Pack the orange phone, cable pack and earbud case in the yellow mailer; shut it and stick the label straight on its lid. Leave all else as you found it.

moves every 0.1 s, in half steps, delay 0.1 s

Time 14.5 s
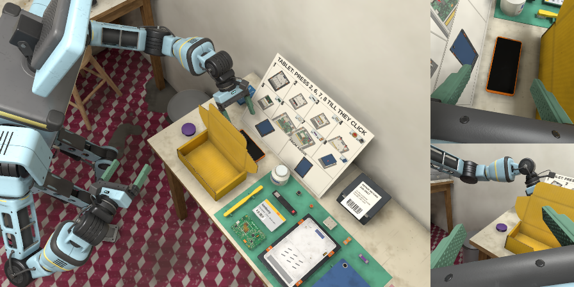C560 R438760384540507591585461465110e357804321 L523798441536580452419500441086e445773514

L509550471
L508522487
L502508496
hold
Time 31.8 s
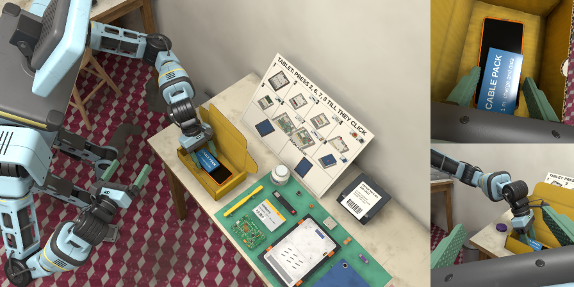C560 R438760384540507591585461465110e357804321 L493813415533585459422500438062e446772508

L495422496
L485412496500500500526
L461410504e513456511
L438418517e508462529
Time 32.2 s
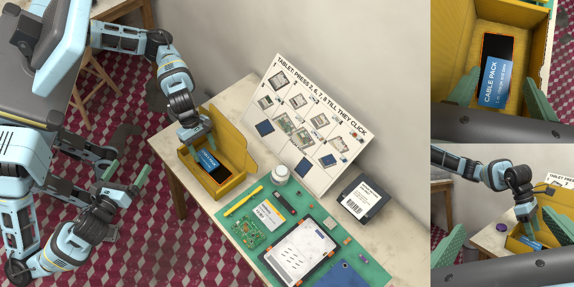C560 R438760383540507591585461465110e357804321 L490796414533584458422500438076e449763509

L422434542497500500500e500476552
L415456566
L419480586497500500500
L429500596
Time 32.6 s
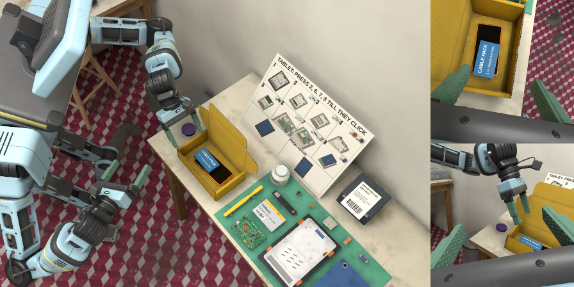C560 R438760383540507591585461465110e357804321 L473783425534583457422500438088e447761524

L446526603
L465550602500500500500
L486572584497500500500
L503582562
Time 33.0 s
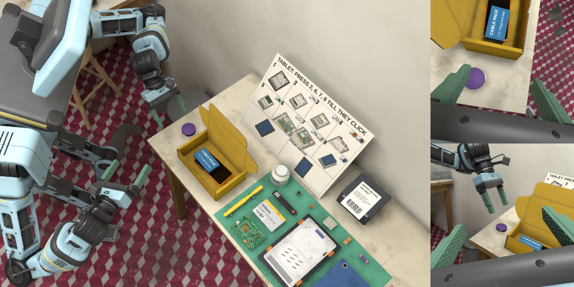C560 R438760383540507591585461465110e357804321 L463790446535583456422500438088e436767546

L511570529
L514550502e489514505
L508526494
L503508498
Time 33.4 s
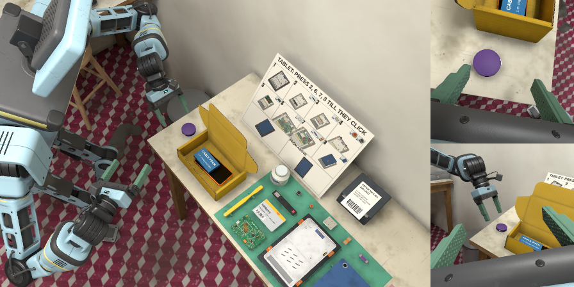C560 R438760383540507591585461465110e357804321 L466803451535582456422500438088e431771550

hold
hold
L510514497
L521530495
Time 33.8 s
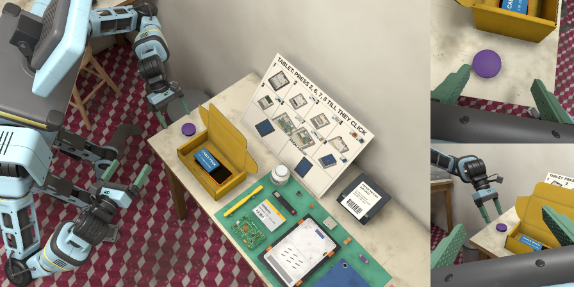C560 R438760384540507591585461465110e357804321 L466804451535582456422500438088e431772549

L525536494
L523534494
L519532492
L516528488
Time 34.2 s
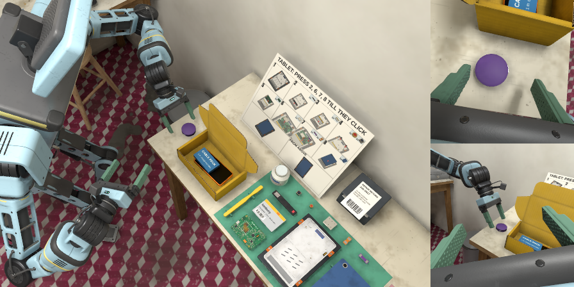C560 R438760384540507591585461465110e357804321 L471812450535583456422500438088e431775547

L515526489
L513522491
L507512493
hold
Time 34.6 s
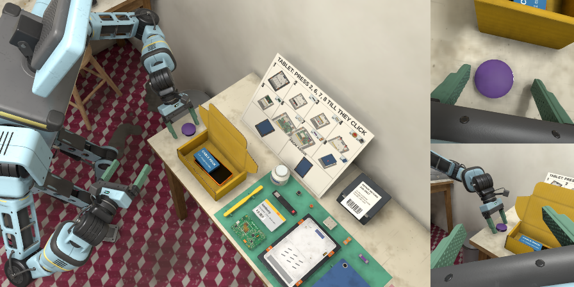C560 R438760384540507591585461465110e357804321 L474817448535583456422500438088e432777545

hold
L498500501500500500460
L500502500500500500460
L500502500500500500460
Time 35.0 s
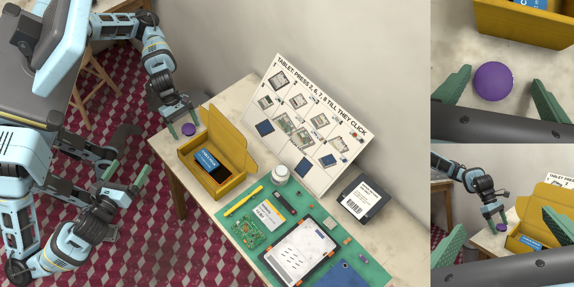C560 R438760384540507591585461465110e357804321 L474817448535582456422500438071e432778545

L500500500500500500460
L500500500500500500490
L500500500500500500490
L500500500500500500490
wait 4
L497474500500496500500
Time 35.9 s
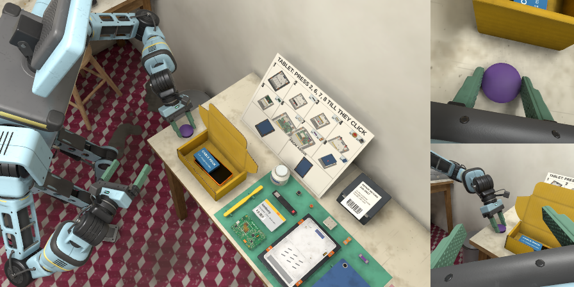C560 R438760384540507591585461465110e357804321 L474817447535582456422500438052e432778545

L494444495500490500500
L490412483500484500500e531466475
L486396471500478500500e543458457
L481398447500476500500e553460427
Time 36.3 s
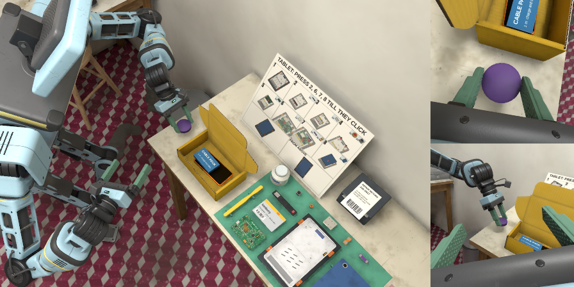C560 R438760384540507591585461465110e357804321 L472800444540582460430500429052e437771540

L481410425500476500500
L498428408500476500500
L521444396500476500500
L548460396500482500500
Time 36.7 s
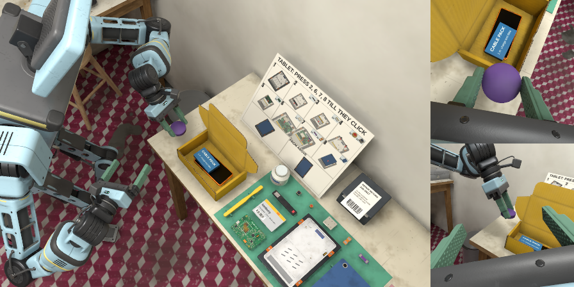C560 R438760384540507591585461465110e357804321 L472783424547583468444500417052e448764514

L570474403500490500500
L588492410
L596512418
L597534433
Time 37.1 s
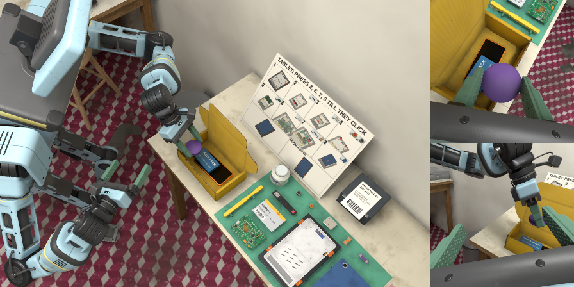C560 R438760384540507591585461465110e357804321 L489781404547583471448499415052e450758492

L587552450
L563554474499502496500
L537546493
L518526502
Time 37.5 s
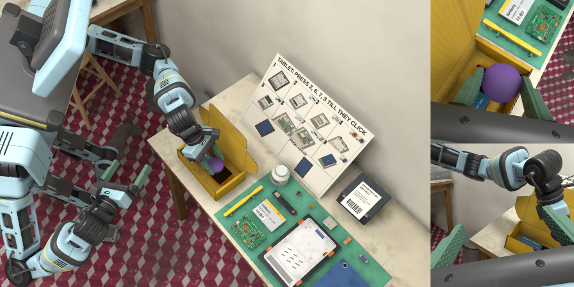C560 R438760383540507591585461465110e357804321 L503791397548582470448500415052e448760483

L507510503500500500500
hold
hold
L508522511500498500500
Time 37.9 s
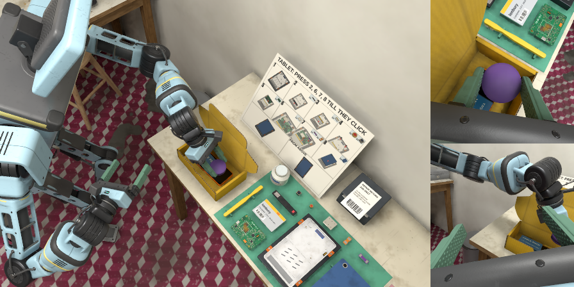C560 R438760383540507591585461465110e357804321 L503793397548583470448500415052e447760483

L515544521
L513560518500498500500
L505566506
L500560500
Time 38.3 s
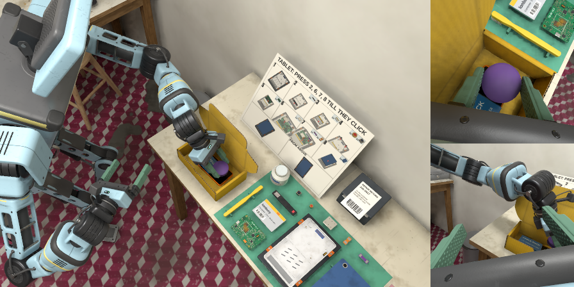C560 R438760384540507591585461465110e357804321 L506805401548583471449500414052e446766485

L500546500
L500532500
L500526500500500500514
L500514500
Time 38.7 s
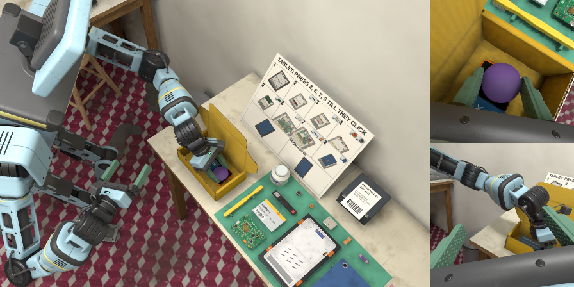C560 R438760384540507591585461465110e357804321 L506813401549583471449500414056e445770485

hold
hold
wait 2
L500474500
L499446498
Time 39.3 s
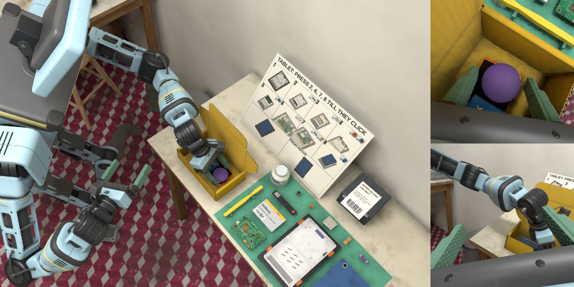C560 R438760383540507591585461465110e357804321 L506813401548583471449500414066e445769485

L495422496
L485414496
L466410505502506503500
L445414520504514505500
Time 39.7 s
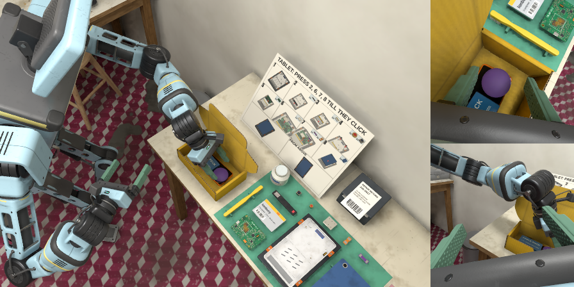C560 R438760383540507591585461465110e357804321 L503796400548583471448500414066e448761487

L430426546507520507500
L420444567509524509500
L417456580510526510500
L415462584510528510500
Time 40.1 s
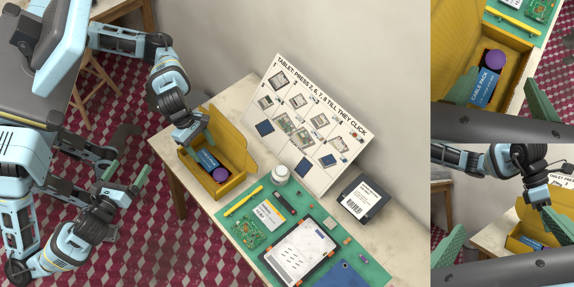C560 R438760383540507591585461465110e357804321 L490781409541586468437501422066e450757497

L417466580508526511500
L425468571507522510500
L444472553505514506500
L461480535
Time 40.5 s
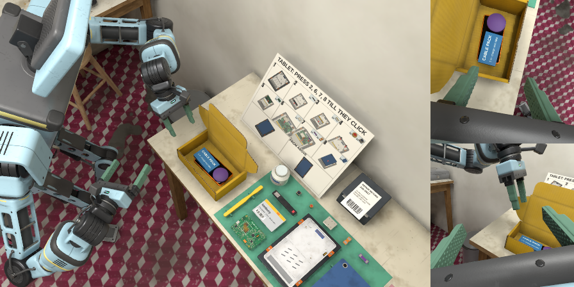C560 R438760384540507591585461465110e357804321 L471772427528590466423500436066e450755515

L480490517502502503500
hold
hold
L500502500
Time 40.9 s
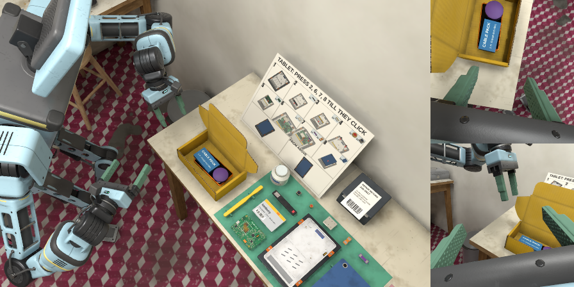C560 R438760383540507591585461465110e357804321 L467770430526591467422500438066e450754517

hold
B500499501
B500496503
B501493506
B501491508
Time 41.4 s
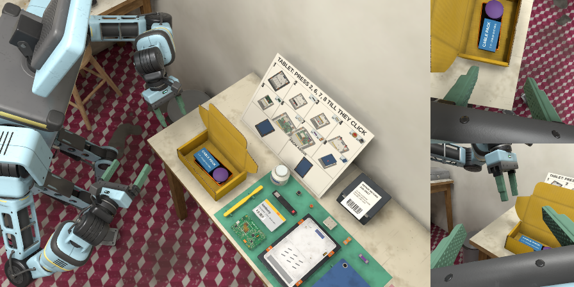C560 R439760383540507592586461466110e358804320 L467770430526591467422500437066e449755516

B501488510
B501486512
B501483514
B502481516
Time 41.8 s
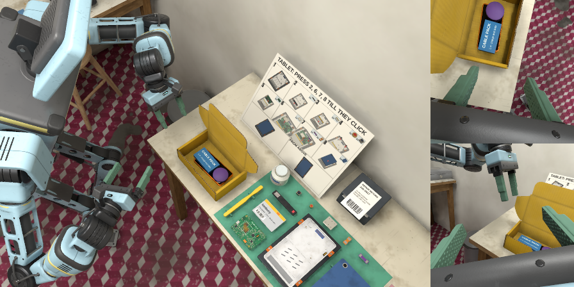C560 R440760381536507593587461469110e363804314 L467770429527591468424500435066e446755514

B502479518
B502477520
B502474522
B503472524
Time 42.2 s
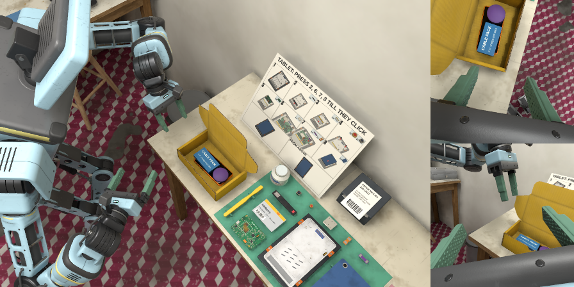C560 R444760377531507595588461474110e370804305 L468770426529591469428500430066e442755510

B503471525
B503469526
B503467528
B503466529
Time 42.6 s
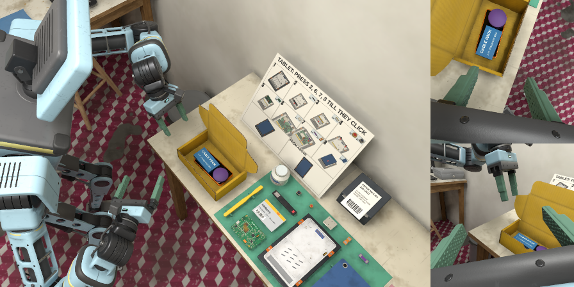C560 R449760371524507597590461481110e382804294 L469770422531591472434500425066e437755504

B503465530
B504463531
B504462532
B504462533
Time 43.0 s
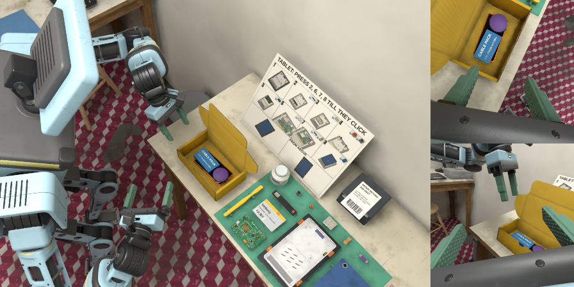C560 R455760366515507599591461488110e392804285 L471770418534591474440500420066e432755498

B504461533
B504461533
B504461533
B504461534
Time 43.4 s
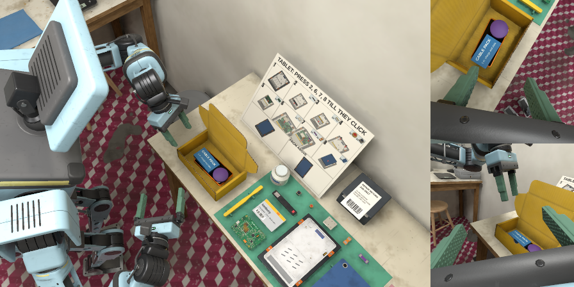C560 R464760360504507600592461499110e413804271 L474770413536591478450500414066e426755487

B504461534
B504462533
B504462532
B504462532
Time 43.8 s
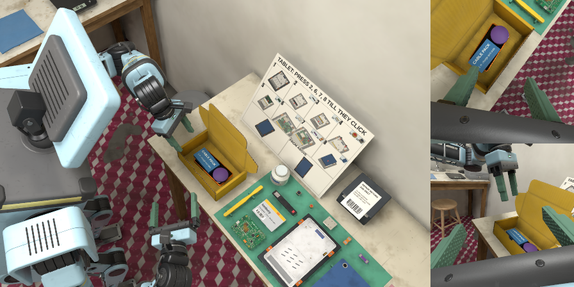C560 R472760355494507600592461508110e431804261 L477770410538591482459500409066e421755478

B503463532
B503464531
B503465529
B504467528
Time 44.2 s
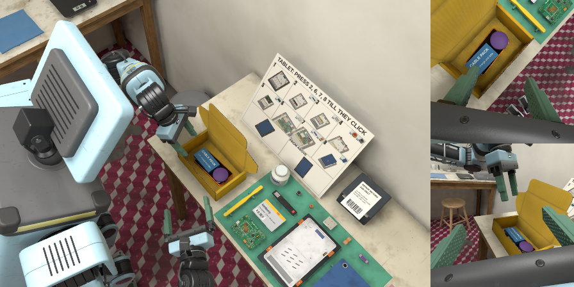C560 R481760351484507599591461517110e448804254 L479770406540591486468500405066e418755468

B503469527
B503470526
B503472524
B502474522
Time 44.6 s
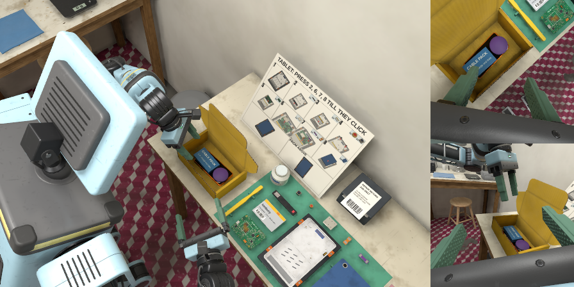C560 R488760349476507597589461525110e463804250 L482770403541591489476500403066e416755461

B502476520
B502478519
B502480517
B501482515
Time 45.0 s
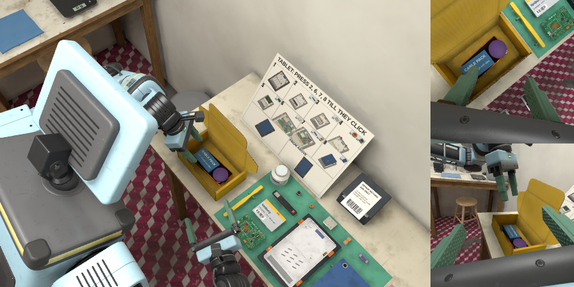C560 R494760347470507595587461530110e474804247 L485770401541591492482500402066e415755455

B501485513
B501488511
B501490508
B501493506
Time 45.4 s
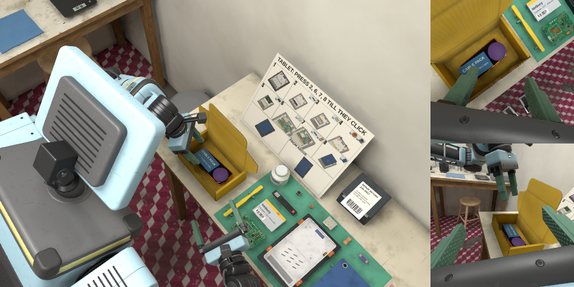C560 R497760347467507594586461533110e480804246 L486770400542591493485500401066e415755452

B500496504
hold
hold
hold
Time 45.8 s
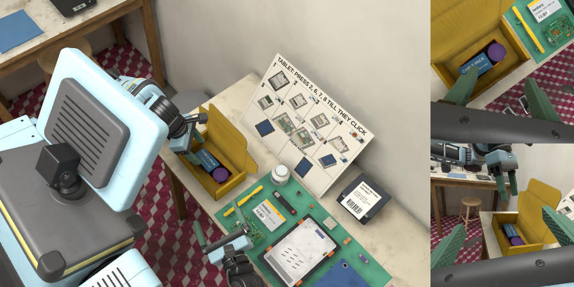C560 R498760346466507594586461534110e482804246 L486770400542591494486500401066e414755451

hold
R512500513490500497460 L498498521504508505473
R524496530481500494460 L493496545507516510500
R534488537474502492460 L483490562509522516500
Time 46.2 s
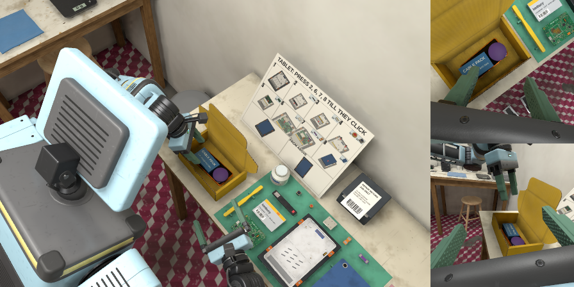C560 R500760349466512593585462536103e489800246 L486770403539592494482501402051e413753453

R543480536469502488460e600400502 L473486571511526519500
R547472528466502487460e597382501 L470484571511528519500e466458525
R548466519467504489473e579396517 L469488567510526517500e464444526
R547464513470504489500 L471488563510524517500e465446520
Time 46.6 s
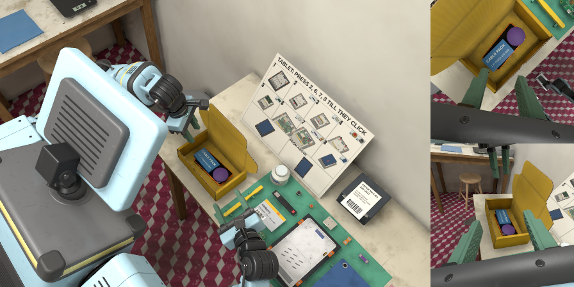C560 R508756355468533589583464543053e505783247 L481767416527596494465504406039e408748456

R545464512470502489500 L474486563509524516500e475458513
R544466517469502488500 L485490565510524517500e483460507
R545468524469502488500 L499496570512526516500e497460500
R545466529469502488500 L507496571512526516500e501452494
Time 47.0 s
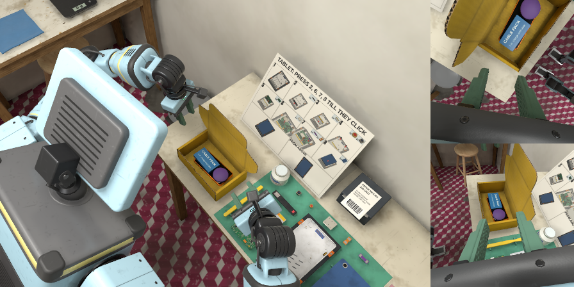C560 R519747359474558578581469550040e521765263 L476764432513599497445505416039e402735459

R548470539465502486500 L520502565511528519500e520448483
R553476560456504483500e519460558 L549504551512530521500e558460461
R546496578447504481500e520410634 L562514534512530521500
R528524586442504480500e506410631 L548522519511524515500
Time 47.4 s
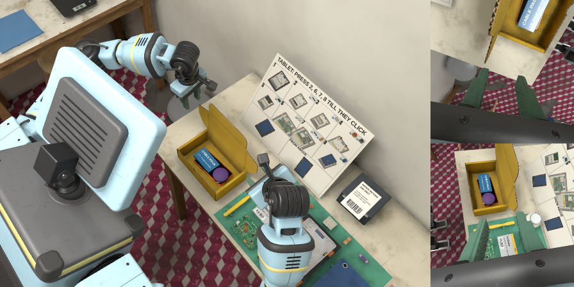C560 R530742369483580558579476556040e527748287 L483764445499600503428501431039e412728452

R502554585443504479500e491424610 L524526512509516509500
R485572572446504477500e480440603
R483582559450502479500e475448595 L502504499
R490580544456502483500e471456580
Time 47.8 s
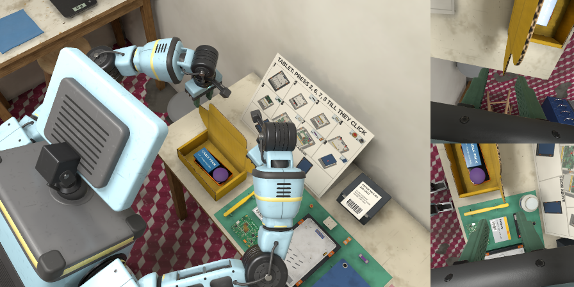C560 R531752385495597523578490562040e525736306 L488768447493599508421500438039e417728449

R498568531462502485500e470468568
R501548519475502489500e477476551
R503530510485502493500e485486528
R502516503e495496514
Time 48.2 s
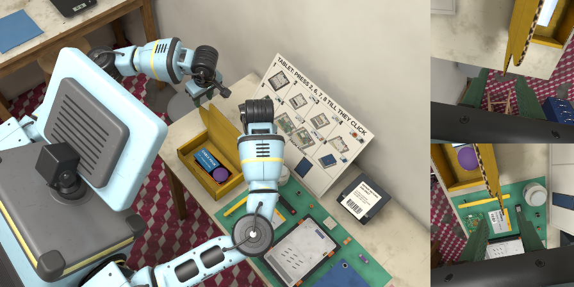C560 R530766392505600494579499562040e519729320 L488768447494599508421500438039e417728449

Re500500503
hold
hold
R499526498 L493522497
